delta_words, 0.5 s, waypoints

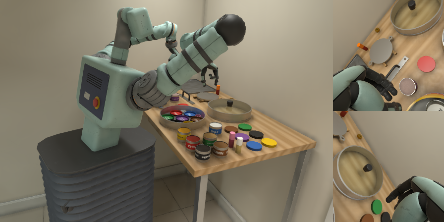R 203 308 1072, 8 98 -20, 92 0 39, 28, tips 12 11 105, 12 67 105, 6 36 62. L 33 311 1356, -40 91 -12, -85 -42 -31, 11, tips 13 -28 105, 20 -51 105, 6 -52 105. Base. Camera 503, 1 38 92, 100 -3 0

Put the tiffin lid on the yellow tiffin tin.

R right 0 open 1t500499500i500499500m500500500 L right 4 up 4 away 1 tipaway 0 close 1t500500500i500500501m500499500 B500500500
